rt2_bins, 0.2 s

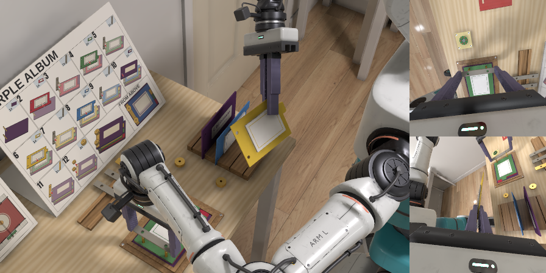R 329 133 1020, -45 59 -68, 77 -13 -62, 5. L 389 466 885, 0 0 -100, 100 6 0, 99. Base. Camera -36 867 1915, 37 -51 -77, -80 -59 0

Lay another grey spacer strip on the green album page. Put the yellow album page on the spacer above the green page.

0 130 138 128 133 154 118 255 128 129 119 129 127 128 75 128 128 128
